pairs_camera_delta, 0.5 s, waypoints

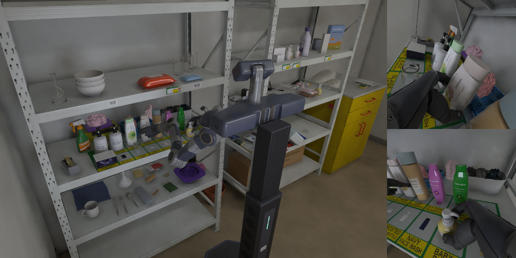R -22 3 1896, -52 85 3, -58 -38 72, 38, tips 15 20 124, 23 72 126, 6 72 126, -10 43 56, -22 42 51. L -330 12 1826, -47 14 87, 83 -26 49, 65, tips 16 -7 125, 24 -86 125, 6 -86 126, -10 -43 56, -22 -42 51. Base. Camera 942, 0 -88 -47

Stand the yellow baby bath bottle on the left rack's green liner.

R: position x=+0 y=+0 z=+0 rotation rx=-0.1 ry=+0.6 rz=-0.4 grip=+19 thumb thumb_x=+0 thumb_y=-11 thumb_z=+0 index index_x=+0 index_y=+11 index_z=+0 middle middle_x=+0 middle_y=+12 middle_z=+0 ring ring_x=+0 ring_y=-1 ring_z=+3 little little_x=+0 little_y=-2 little_z=+2 | L: position x=-1 y=+1 z=+1 rotation rx=+0.1 ry=+0.1 rz=-0.1 grip=+21 thumb thumb_x=-1 thumb_y=+13 thumb_z=-1 index index_x=+0 index_y=-12 index_z=+0 middle middle_x=+0 middle_y=-13 middle_z=+0 ring ring_x=+0 ring_y=+1 ring_z=+3 little little_x=+1 little_y=+1 little_z=+1 | base forward=+0 left=-1 turn_left=+0.0
